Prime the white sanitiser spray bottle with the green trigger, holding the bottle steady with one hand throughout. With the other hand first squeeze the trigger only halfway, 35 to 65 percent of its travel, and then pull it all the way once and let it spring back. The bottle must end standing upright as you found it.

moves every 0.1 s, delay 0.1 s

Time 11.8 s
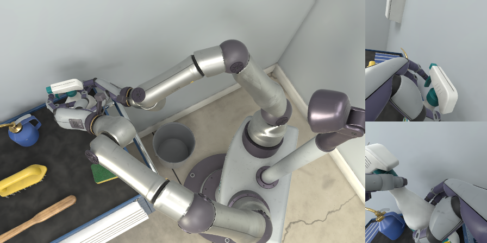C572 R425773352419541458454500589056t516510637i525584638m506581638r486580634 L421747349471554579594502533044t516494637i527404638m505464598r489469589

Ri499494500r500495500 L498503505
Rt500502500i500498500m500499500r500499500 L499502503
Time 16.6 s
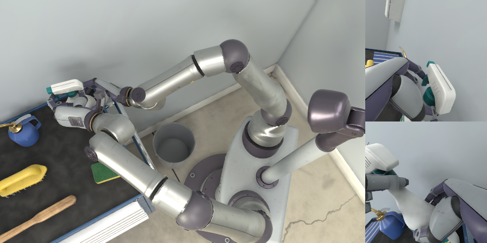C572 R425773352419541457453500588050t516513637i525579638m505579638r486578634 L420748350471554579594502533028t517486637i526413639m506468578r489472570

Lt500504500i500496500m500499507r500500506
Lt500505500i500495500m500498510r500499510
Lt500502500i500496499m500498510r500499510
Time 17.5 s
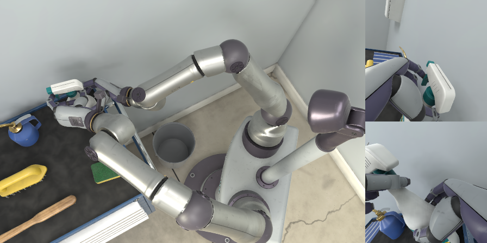C572 R425773352419541457453500588050t516513637i525579638m505579638r486578634 L420748350471554579594502533035t517489637i526410638m506464598r489469588

Lt500496500i500505500
hold
Lt500496500i500505500
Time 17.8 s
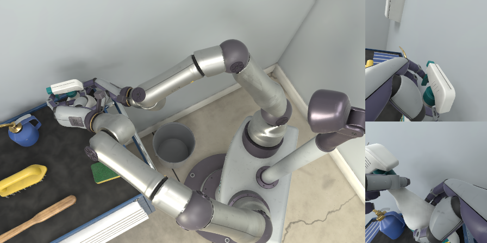C572 R425773352419541457453500588050t516513637i525579638m506579638r486578634 L420748350471554579594502533031t517486637i526412638m506464598r489469588

Lt500496500i500499500
Lt500501500i500501500
Lt501490499i499513498m500500498r500500498
Lt502477496i498526494m500502495r500502495
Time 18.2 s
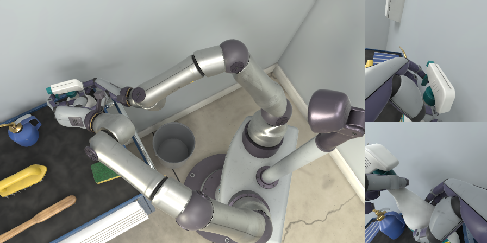C572 R425773352419541457453500588050t516513637i525579638m505579638r486578634 L420748350471554579594502533029t517484637i526413638m505464598r489469587

Lt502466492i497535490m500502495
Lt502467492m500502495r500501495
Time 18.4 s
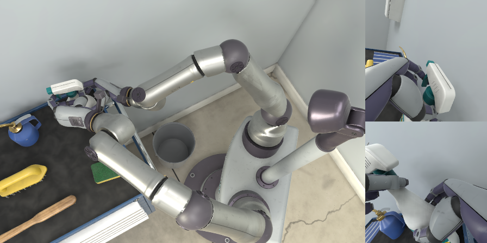C572 R425773352419541457453500588050t516513637i525579638m505579638r486578634 L421748351472555579594502533019t517480636i525424637m505465594r489471584

Lt502463490i498527491m500502495r500501495
Rt501530495i499485497m500491497r500495499 Lt502464489m500502495r500501495
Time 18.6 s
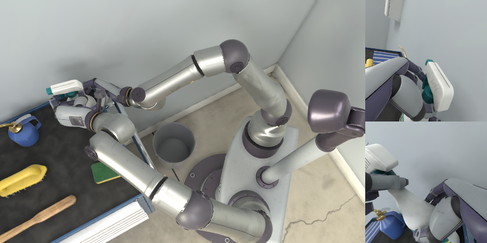C572 R425773352419541457453500588050t516513637i525579638m505579638r486578634 L421748351472555579594501533016t518479636i525426636m506466591r489471581

Lt501464489m500502495r500501495
Li498526491m500501495r500501495
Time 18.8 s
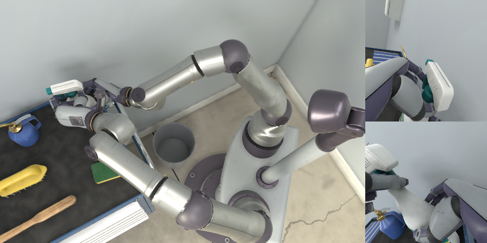C572 R425773352419541457453500588050t516513637i525579638m505579638r486578634 L421748351472554579594501533015t518478636i525426637m506468588r489472578

Lt500480496i499515496m500500498r500500498
Lt500498500i500502500m500499503r500500503
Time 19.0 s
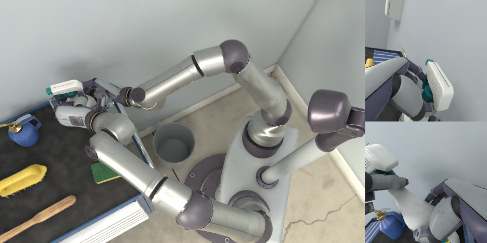C572 R425773352419541457453500588050t516513637i525579638m506579638r486578634 L421748351472554579594501533015t518478637i525426637m506468585r489472575

Lt500501500i500499500
Lt500501499i500500499
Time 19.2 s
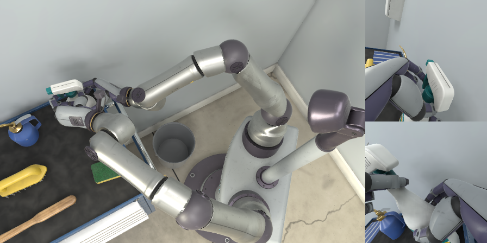C572 R425773352419541457453500588050t516513637i525579638m506579638r486578634 L420748350471554579594502533023t518483637i525420638m505467588r489472578

Lt500498499i500503499
Lt500498500i499504499
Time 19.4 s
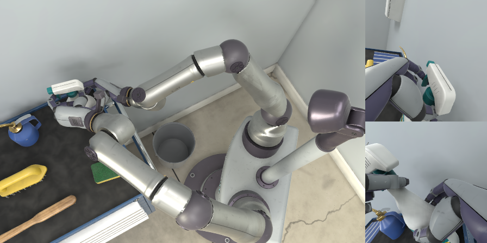C572 R425773352419540457453500588050t516513637i525579638m505579638r486578634 L420748350471554579594502533027t518486637i525417638m505467589r489472579

Lt500502500i500498500m500499503r500499503
Lt499507500i501491500m500498506r500498506
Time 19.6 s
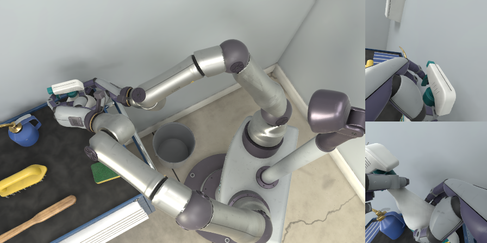C572 R425773352419540457453500588050t516513637i525579638m505579638r486578634 L420748350471554579594502533029t518487637i525416638m506467590r489472580

Lt499508499i501489500m500497507r500498507
Lt499505500i501490500m500498506r500498505
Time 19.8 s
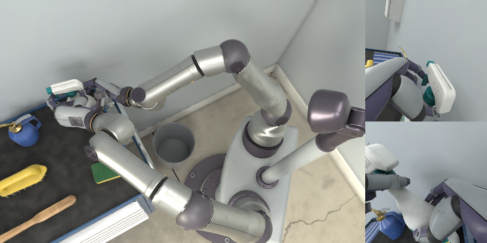C572 R425773352419541457453500588050t516513637i525579638m506579638r486578634 L420748350471554579594502533038t517491637i526409638m505465595r489471584

Lt499501500i500496500r500499503
Li500500501m500499502r500499502
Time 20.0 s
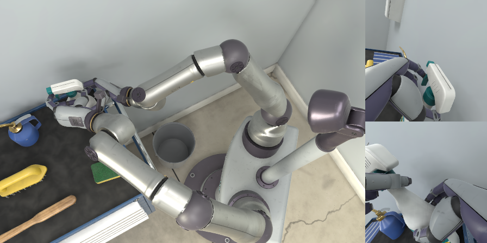C572 R425773352419541457453500588050t516513637i525579638m506579638r486578634 L420748350471554579594502533042t516493637i527405638m505464598r489470587

Lt500499500i500502500
hold
Li500501500
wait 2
Rt500517498i500491498m500495498r500497499 L502496493t500504500i500495500
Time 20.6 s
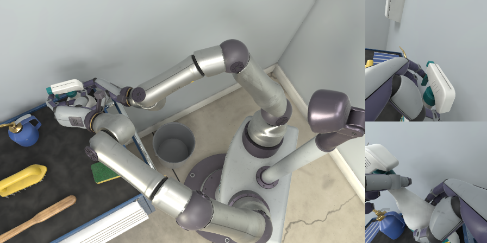C572 R425773352419541457453500588050t516513637i525579638m505579638r486578634 L420748350471554579594502533041t516492637i526406638m506464598r489469588

Rt500502500i500499500m500499500r500499500 L505491486t500505500i500494500
Rt500499500i500501500m500501500r500501500 L507486480t500505500
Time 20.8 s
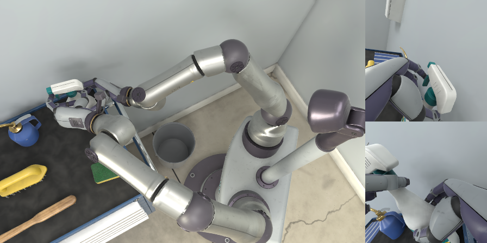C572 R425773352419541457453500588052t516512637i525580638m506580638r486578634 L421746347471554579594502533046t516495637i527402638m506464598r489469588

Rt500499500i500502500m500502500r500502500 L508483476
Rt500499500i500502500m500502500r500503500 L509480472
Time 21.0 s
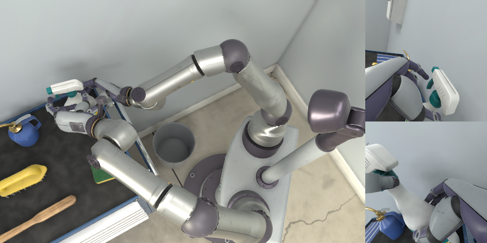C572 R425773352419541457453500588055t516510637i525581638m505581638r486579634 L423742342471554579594502533049t516497637i527401638m505464598r489469588

Rt500498500i500502500m500503500r500503500 L510477471
Rt500494500i501510500m500511500r499511500 L510476472
